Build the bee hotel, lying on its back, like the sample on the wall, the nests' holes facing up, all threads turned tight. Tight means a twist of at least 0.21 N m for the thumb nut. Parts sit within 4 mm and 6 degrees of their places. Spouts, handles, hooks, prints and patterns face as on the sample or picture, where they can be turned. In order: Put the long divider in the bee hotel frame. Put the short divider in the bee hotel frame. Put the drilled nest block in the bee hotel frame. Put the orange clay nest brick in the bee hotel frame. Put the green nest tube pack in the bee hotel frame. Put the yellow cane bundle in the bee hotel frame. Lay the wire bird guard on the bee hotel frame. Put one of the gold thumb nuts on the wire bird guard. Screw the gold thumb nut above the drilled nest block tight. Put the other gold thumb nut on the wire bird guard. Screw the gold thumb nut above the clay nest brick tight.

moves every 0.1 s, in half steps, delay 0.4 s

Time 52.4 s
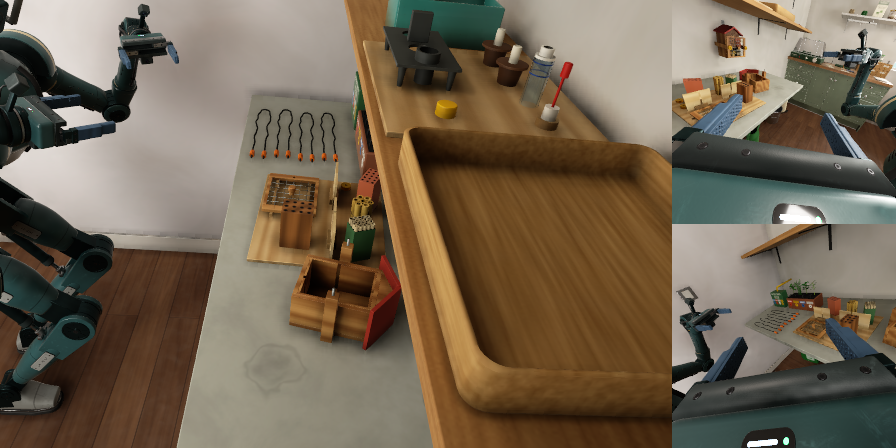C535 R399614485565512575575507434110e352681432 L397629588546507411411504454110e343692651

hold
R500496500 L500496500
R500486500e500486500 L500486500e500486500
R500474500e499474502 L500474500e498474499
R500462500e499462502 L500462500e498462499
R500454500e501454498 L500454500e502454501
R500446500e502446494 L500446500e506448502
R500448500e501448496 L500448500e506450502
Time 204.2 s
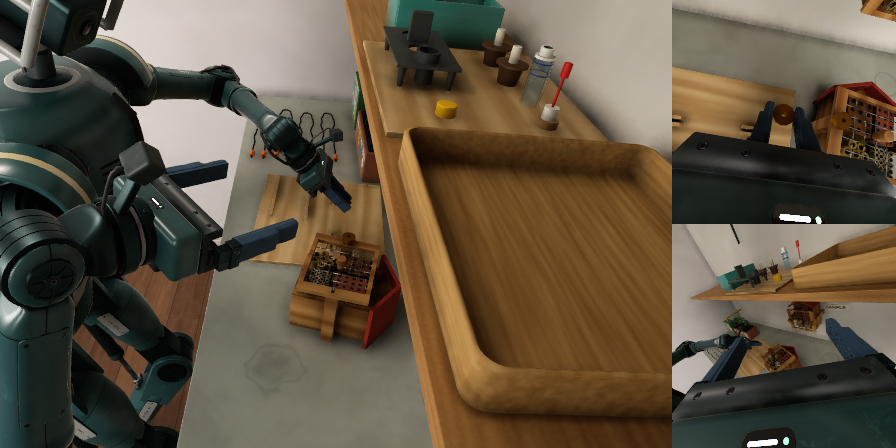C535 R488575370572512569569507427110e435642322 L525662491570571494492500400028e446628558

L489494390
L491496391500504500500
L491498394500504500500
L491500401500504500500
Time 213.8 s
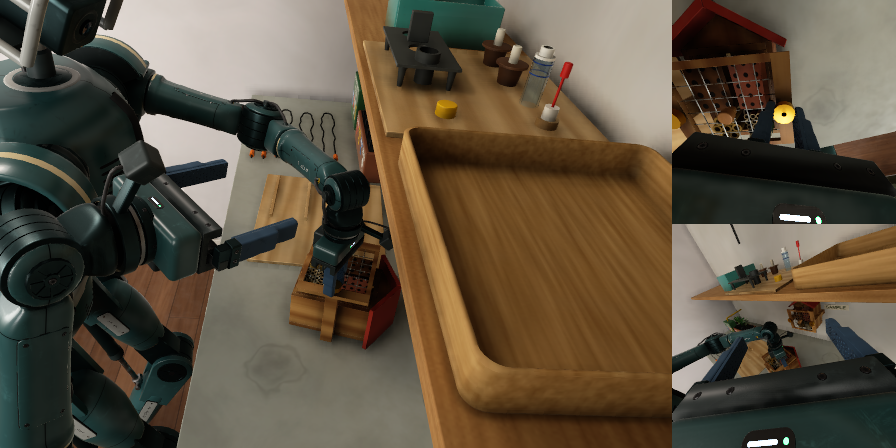C535 R487575370572512569569507428110e435642322 L517668431500600500443500418026e476618494

L501504498500598500500
L500504497501596498500
L500502497501596498500
L500502497502598501500
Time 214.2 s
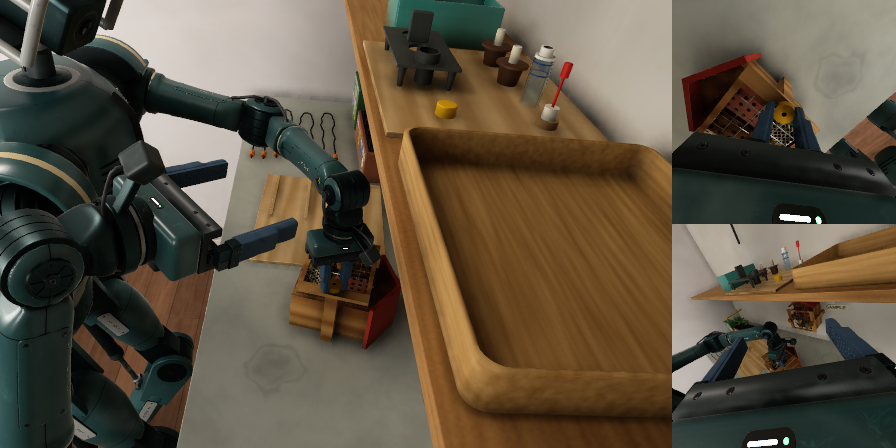C535 R487575370572512569569507428110e435642322 L517668431500600500403500475026e477616495

L500504497502598501500
L500504497501596498500
L500502497501596498500
L500502497502598501500
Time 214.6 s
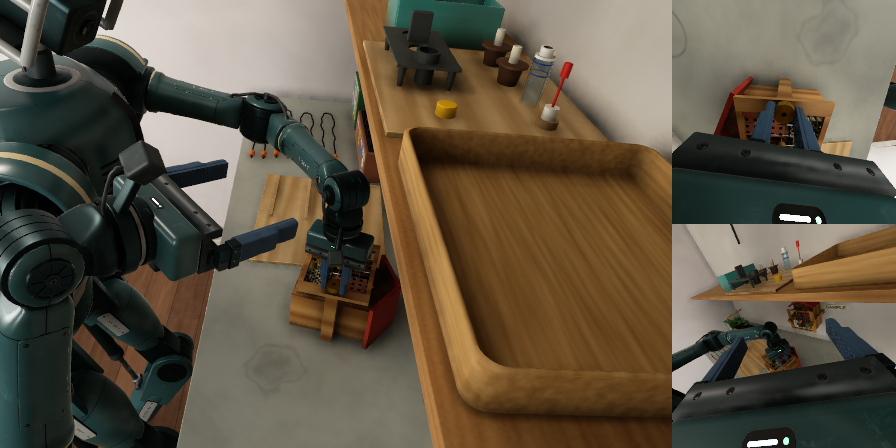C535 R488575370572512569569507428110e435642322 L517668431500600500415500552026e477614495

L500504497502598501500
L498502499503596500500
L498504499503596500500
L498502499503598500500
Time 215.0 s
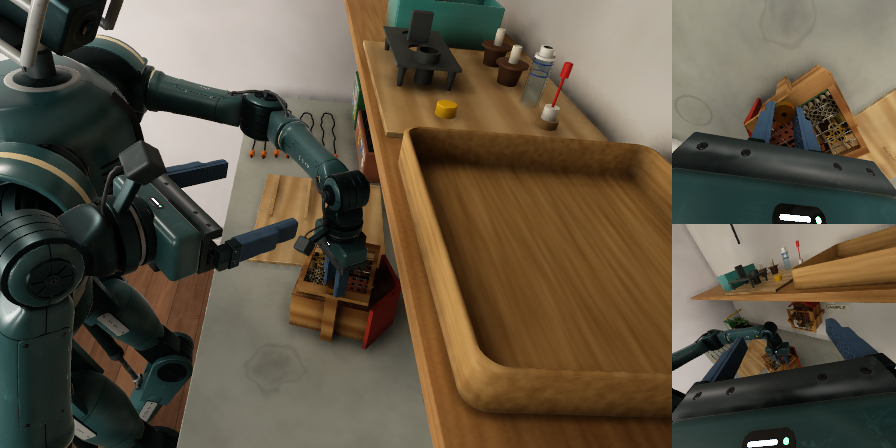C535 R488575370572512569569507427110e435642322 L517668431500600500461500592026e477613495

L498502499502572501500
L500502500502534501500
hold
hold
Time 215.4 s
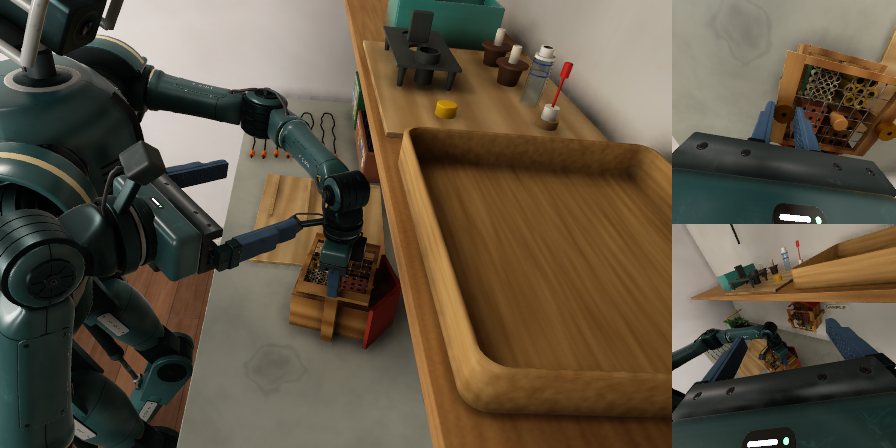C535 R488575370572512569569507427110e435642322 L517668431500600499539500592026e477612495

L500500500500500500510
L500500500500500500509
hold
hold
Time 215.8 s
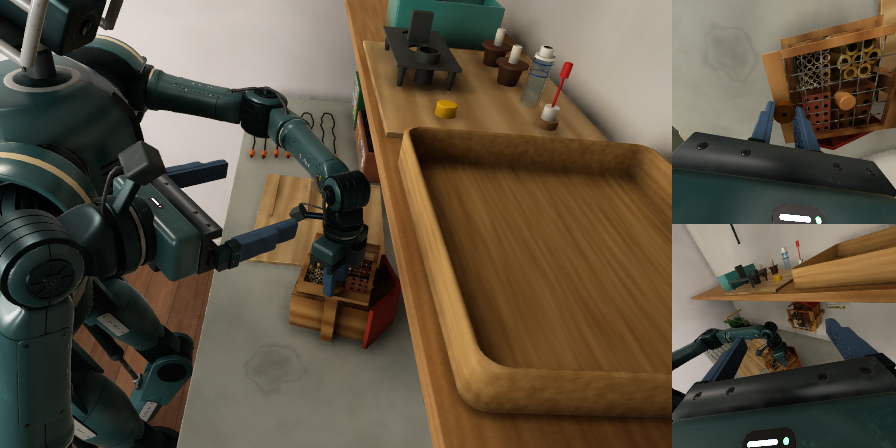C535 R487575370572512569569507428110e435642322 L517668431500600499560501580026e477612495

hold
L500500500501472498500
L500502500500430500500
L500502500500402500500
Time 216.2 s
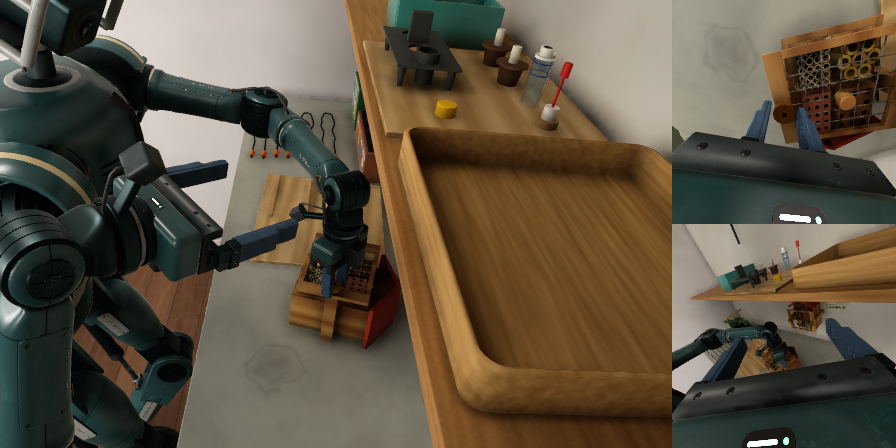C535 R487575369572512569569507428110e435642322 L517668431500600499560501580035e477612495

L500502500500394500500
L498500499500394500500
L498500499498394499500
L500498500498394499500
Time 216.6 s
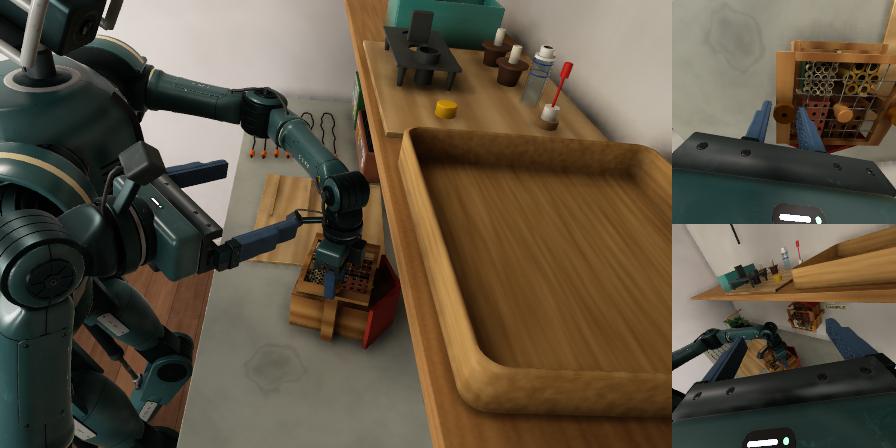C535 R487575369572512569569507428110e435642322 L517668431500600500531500595035e477612495

L500498500497394500500
L500500500497394500500
L500502500500392500500
L500500500500392500500
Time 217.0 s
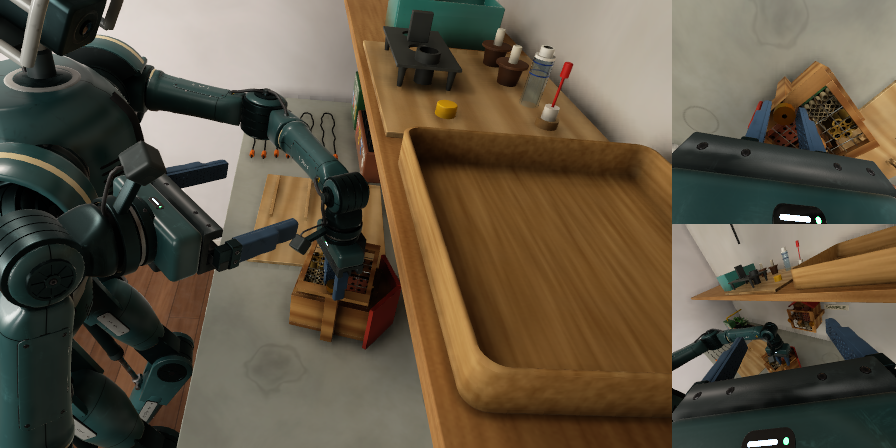C535 R488575369572512569569507427110e435642322 L517668431500600500446500584035e477612495

L500500500500394500500
L500500500498394499500e500514497
L500500500498392499500
L500500500500392500500
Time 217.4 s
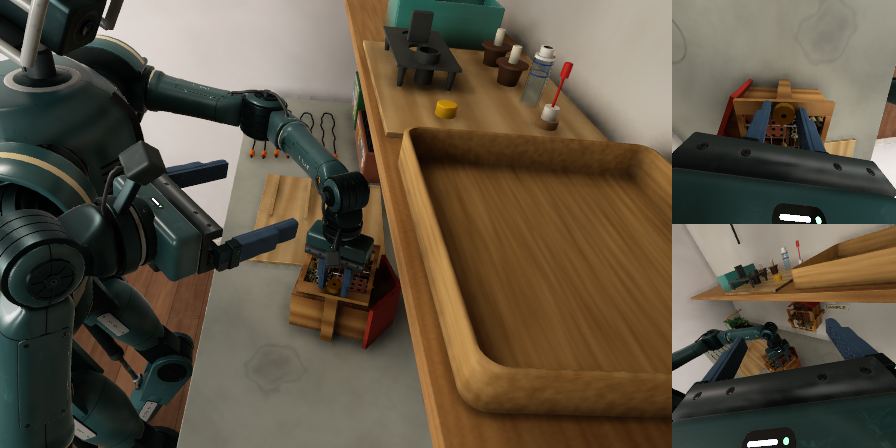C535 R488575369572512569569507428110e435642322 L517668431500600500402500521035e477613495

L500500500500394500500
L498500499498394499500
L500500500498394499500
L500500500500394500500
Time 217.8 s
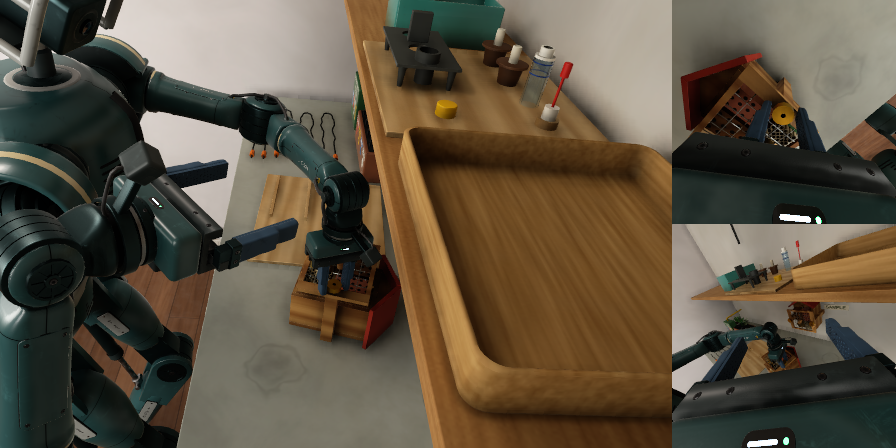C535 R488575370572512569569507428110e435642322 L517668431500600500411500455035e477615495

L500500500500394500500
L500500500498394499500
L500500500498392499500
L500500500500392500500
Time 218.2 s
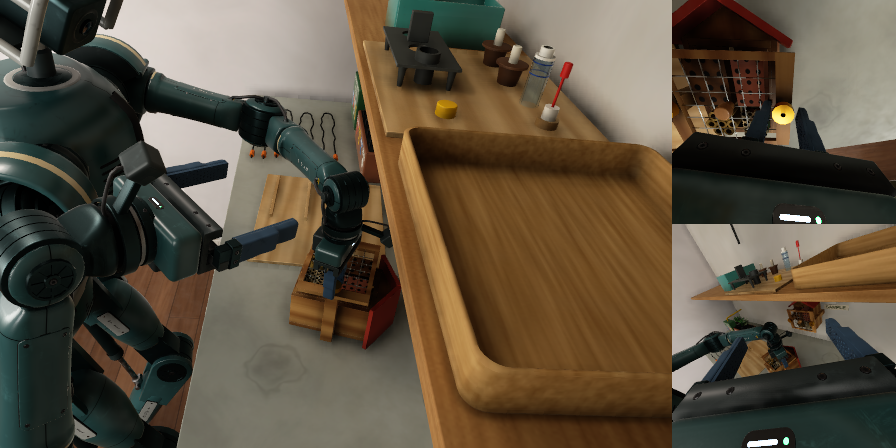C535 R488575370572512569569507428110e435642322 L517668431500600500478500402035e477617494

L500500500499394502500
L500500500498394499500
L502500501498394499500
L500500500500394500500
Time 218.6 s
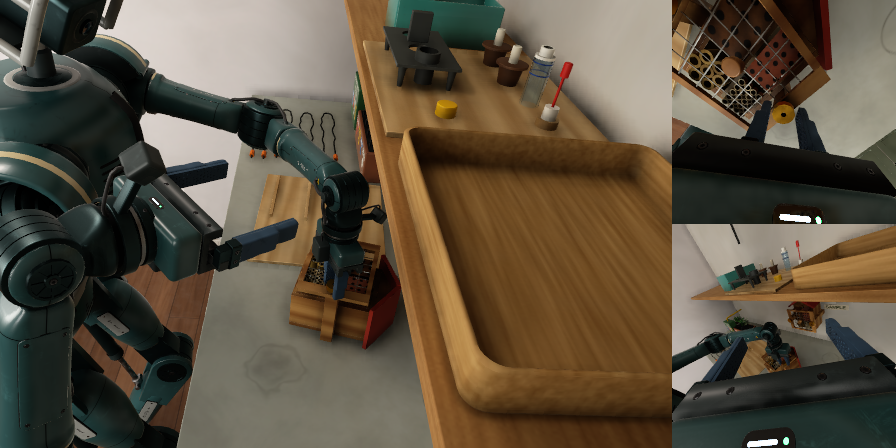C535 R488575370572512569569507428110e435642322 L517668431500600500554500416035e476618494

L500500500499394502500e496516495
L500500500500420500500
L499500502500462500500
L500500500
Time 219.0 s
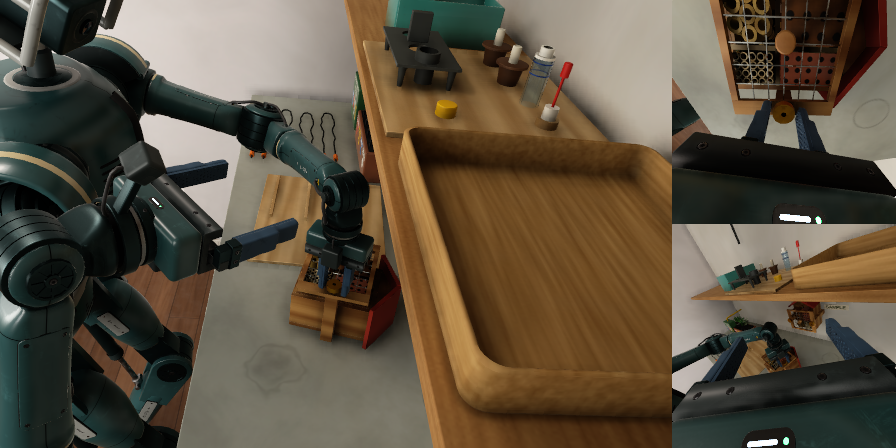C535 R487575370572512569569507428110e435642322 L517668431500600500595500469035e476619494

hold
L500502500500500500488
L500500500
hold
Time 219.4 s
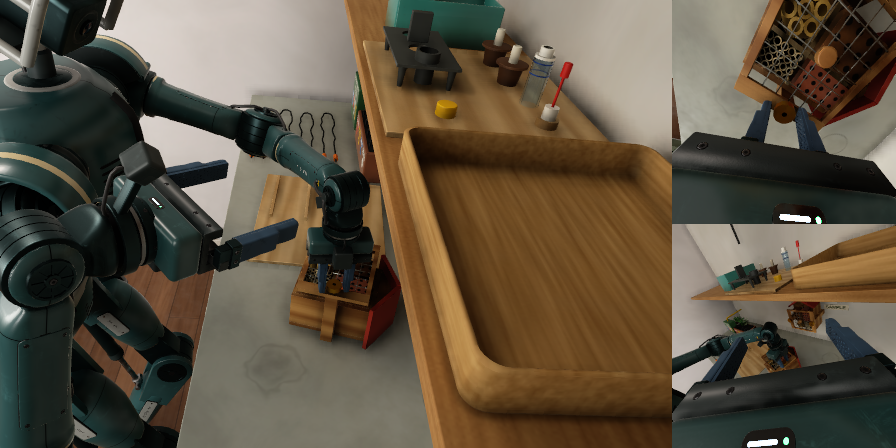C535 R487575369572512569569507428110e435642322 L517668431500600500599500514035e476622493

hold
L500500500500510500500
L500500500500548500500
L500500500500586500500
L500500500502604501500
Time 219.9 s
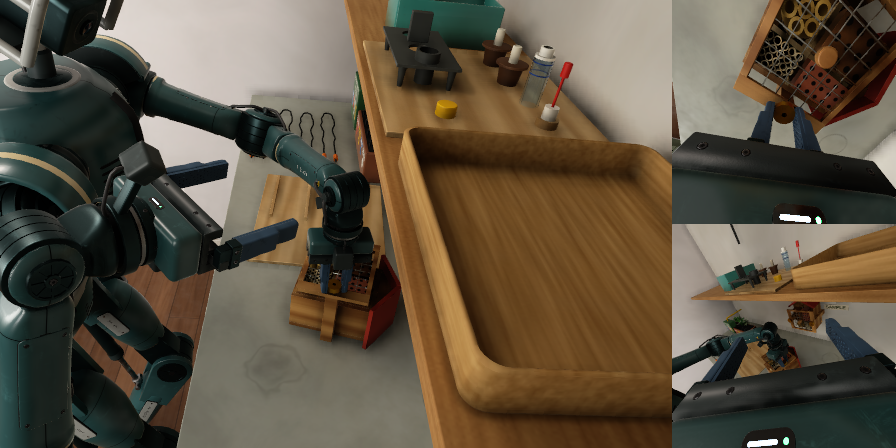C535 R488575369572512569569507427110e435642322 L517668431500600500599500514027e476622493

L500500500503606500500
L500500500500606500500
L500500500500608500500
L500500500500606500500
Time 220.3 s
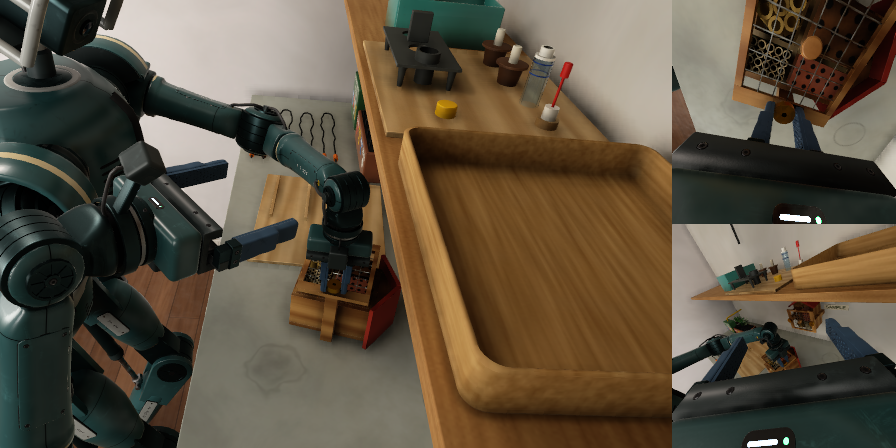C535 R487575369572512569569507428110e435642322 L517668431500600500598500481027e476621494

L501500498500606500500
L501500498501608498500
L501500498501608498500
L501500498503608500500
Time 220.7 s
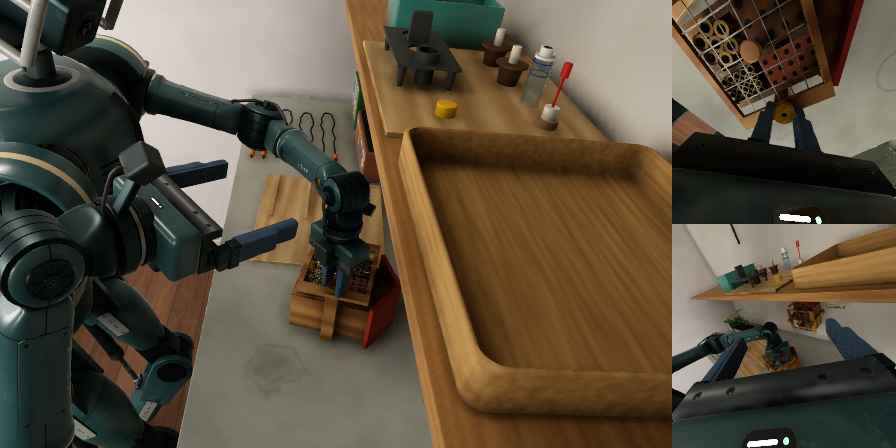C535 R487575370572512569569507428110e435642322 L517668431500600500548500412027e477618494

L501500498502606501500
L501500498500606500500
L501500498500608500500
L501500498500608500500e501498498
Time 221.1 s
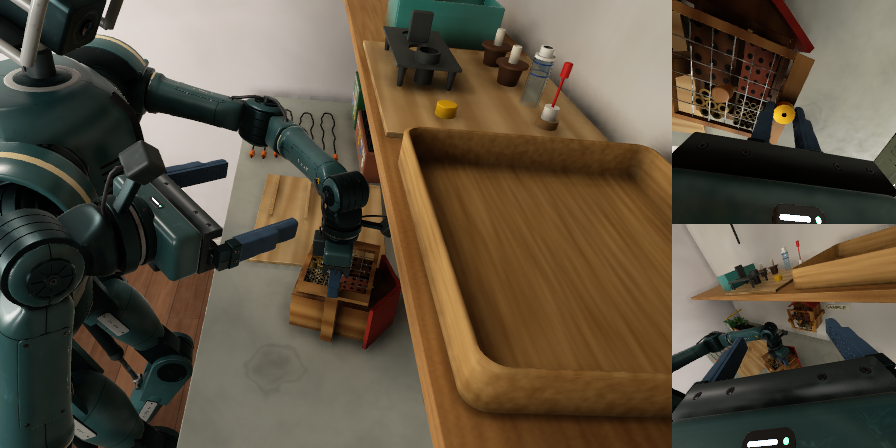C535 R487575370572512569569507428110e435642322 L517668431500600500482500402027e477616495

L502500497500606500500
L501500498501606498500
L501500498501606498500
L500500497500608500500
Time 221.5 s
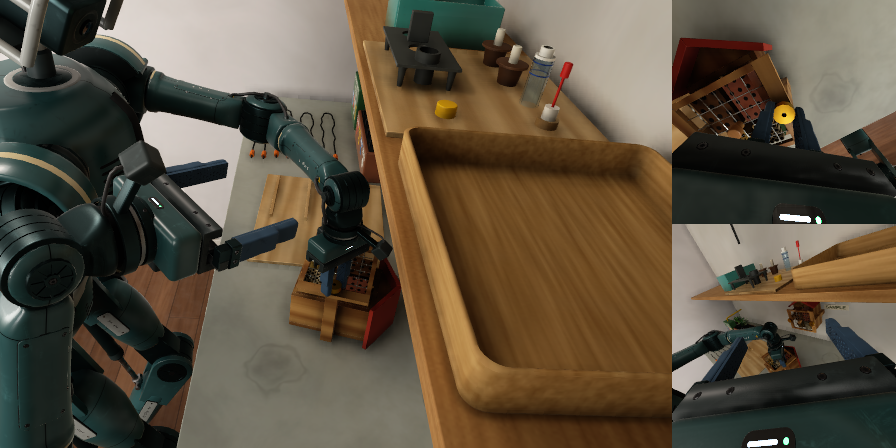C535 R487575370572512569569507428110e435642322 L517668431500600500412500452027e477614495

L500500497500608500500
L500500497502606501500
L500500497502606501500
L500500497500608500500
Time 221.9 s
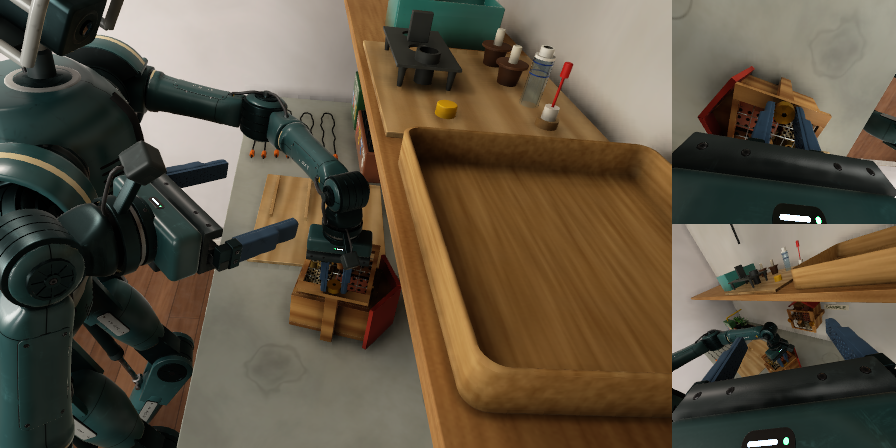C535 R488575370572512569569507428110e435642322 L517668431500600500402500518027e477614495

L500500497500608500500
L500500497502608501500
L500500497502608501500
L498500499500606500500
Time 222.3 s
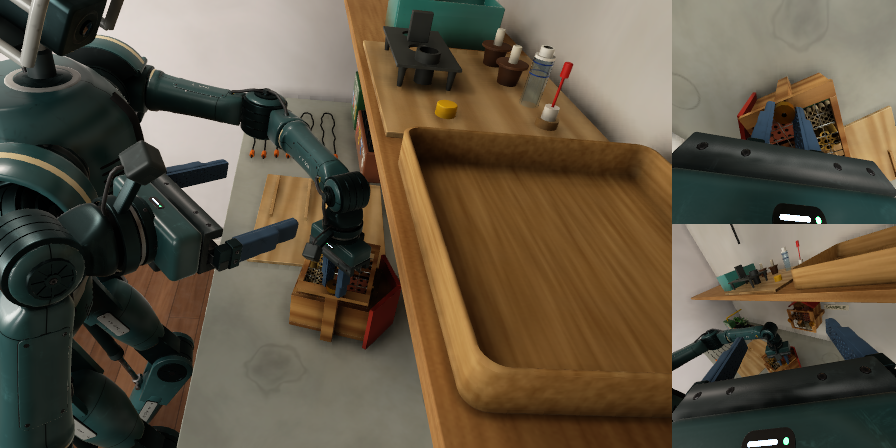C535 R487575370572512569569507427110e435642322 L517668431500600500452500587027e477612495

L498500499501596498500
L498500499501560498500
hold
hold
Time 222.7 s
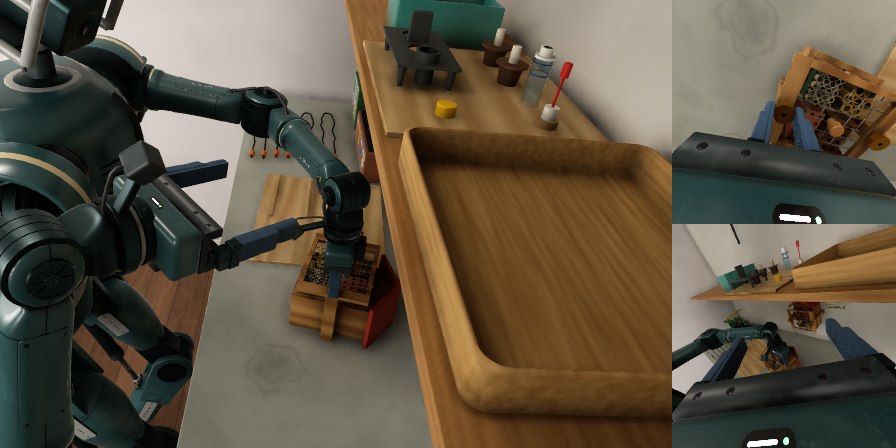C535 R487575370572512569569507428110e435642322 L517668431500600500528500596027e477611495

L500500500500500500510
L500500500500500500509
hold
L500500500
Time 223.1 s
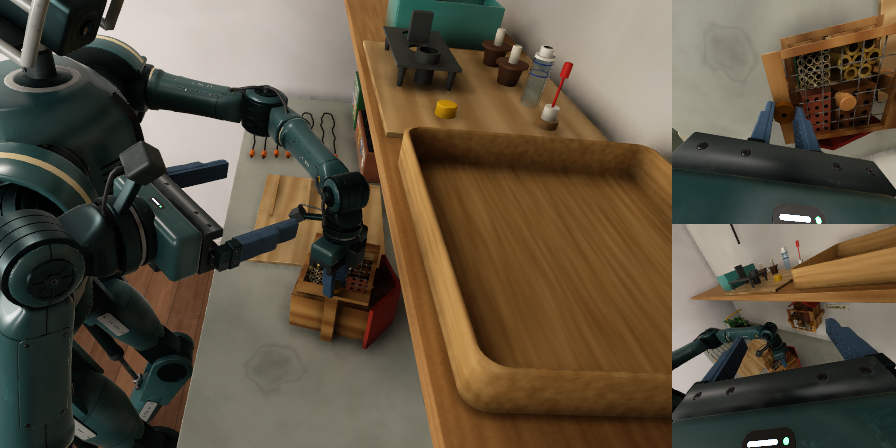C535 R488575370572512569569507428110e435642322 L517668431500600500560500580027e477611495

hold
L500500500500472500500
L500500500500430500500e500508497
L500500500500402500500
L500500500499394502500
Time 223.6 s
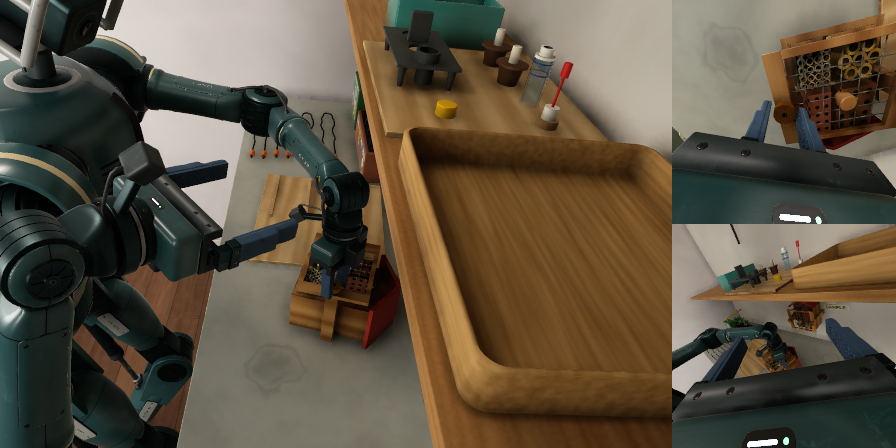C535 R488575369572512569569507428110e435642322 L517668431500600500560500580036e477611495

L500500500498392499500
L500500500498394499500
L500498500498394499500
L500500500499392502500
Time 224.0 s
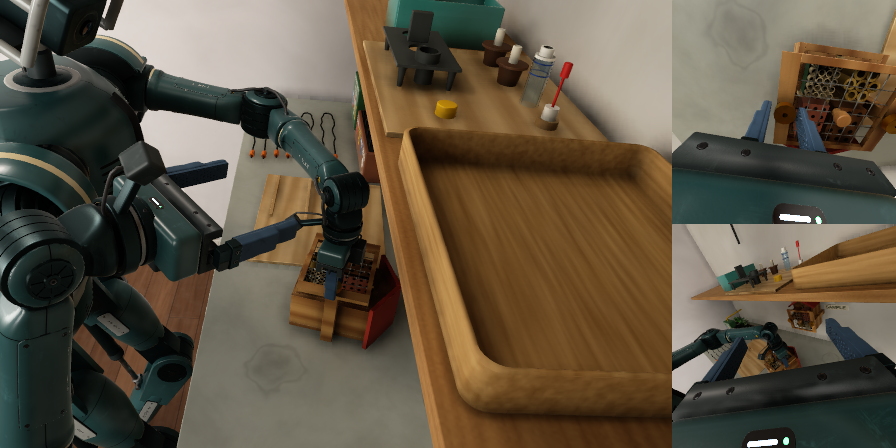C535 R488575369572512569569507427110e435642322 L517668431500600500512500599036e477612495

L500500500499392502500
L500500500500394500500
L500500500498394499500
L500500500498394499500e499512502
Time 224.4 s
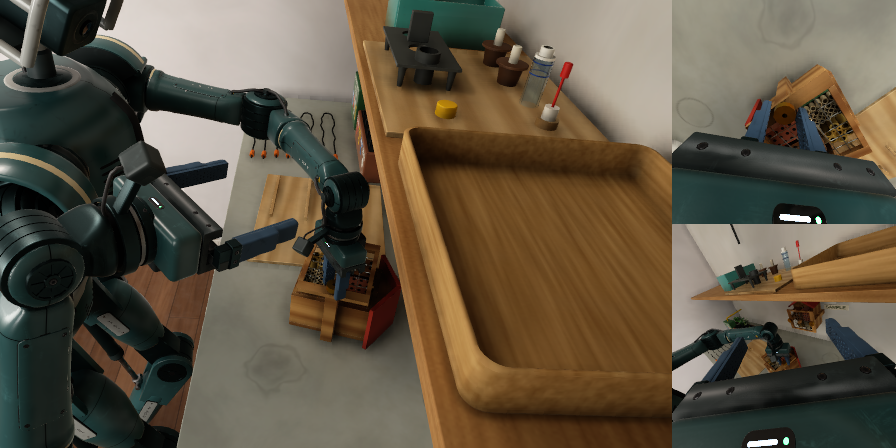C535 R487575369572512569569507428110e435642322 L517668431500600500447500585036e477612495

L500500500500392500500
L500500500500392500500
L500500500498394499500
L500500500498394499500
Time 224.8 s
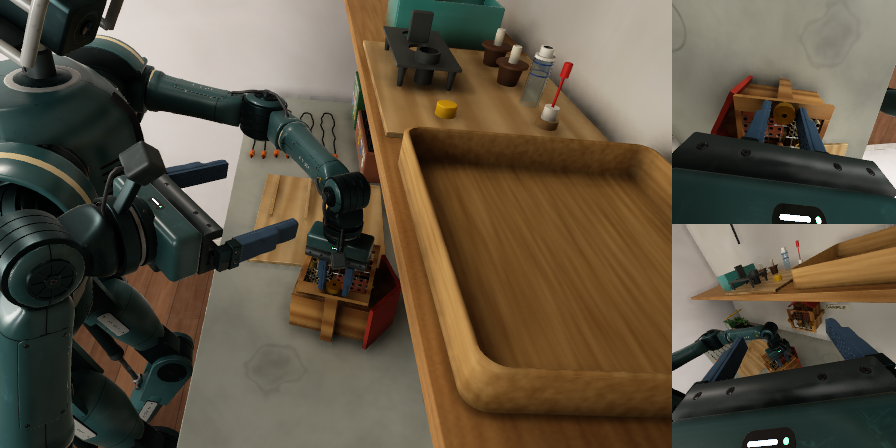C535 R487575369572512569569507428110e435642322 L517668431500600500401500512036e477614495

L500500500500394500500
L500500500500394500500
L500500500500394500500
L500500500498392499500
